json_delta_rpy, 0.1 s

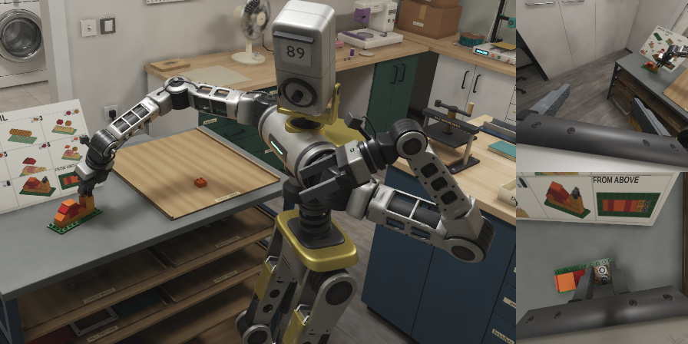R 567 -381 85, 26 -37 -89, -81 -58 0, 27. L 202 344 453, 80 -30 -52, -42 -90 -13, 110. Base. Camera 663 1190 985, -34 -81 -47, -93 35 7

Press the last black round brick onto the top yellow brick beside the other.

{"right": {"position": {"x": -1.0, "y": 0.4, "z": 8.2}}}
